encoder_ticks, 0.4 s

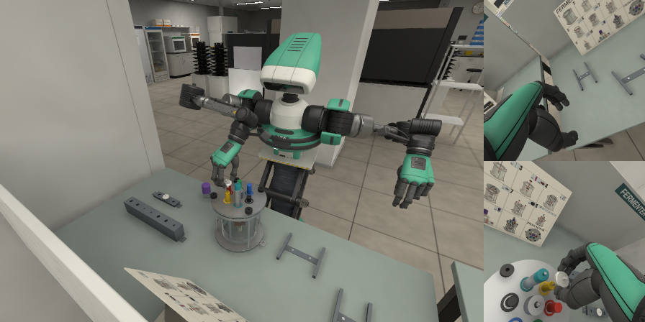R joints 123 32 -99 110 73 -91 96, 512 -65 272, 1 0 -100, 94 -34 1, 24, tips 14 27 124, 24 66 125, 7 67 126, -10 43 56, -22 42 50. L joints 120 122 -86 132 89 -76 11, 340 440 263, 0 -1 -100, -100 -1 0, 46, tips 15 -16 124, 24 -77 125, 6 -77 125, -10 -40 66, -22 -39 60. Torso joints 216. Base. Camera 1019 253 703, -76 -40 -51, -46 89 -1
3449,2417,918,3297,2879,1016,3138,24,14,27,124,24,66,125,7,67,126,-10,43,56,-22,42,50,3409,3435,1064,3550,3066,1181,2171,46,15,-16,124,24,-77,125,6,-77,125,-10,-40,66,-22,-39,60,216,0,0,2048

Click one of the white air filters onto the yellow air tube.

3449,2411,910,3307,2864,1010,3149,9,16,46,119,22,57,123,7,58,123,-10,42,56,-22,42,50,3409,3435,1064,3550,3066,1181,2171,46,15,-17,124,24,-77,125,6,-77,125,-10,-41,66,-21,-39,60,216,0,0,2048
